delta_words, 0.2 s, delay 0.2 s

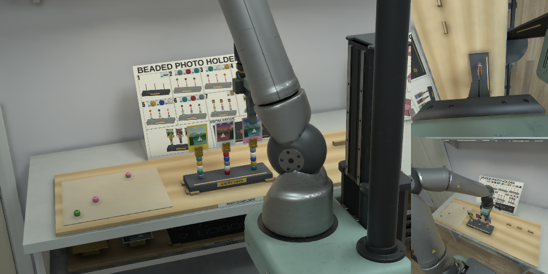R 90 501 1426, 0 100 0, 25 0 -97, 0. Base. Camera 682, -2 36 93, 100 6 0

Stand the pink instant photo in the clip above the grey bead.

R right 0 tipaway 0
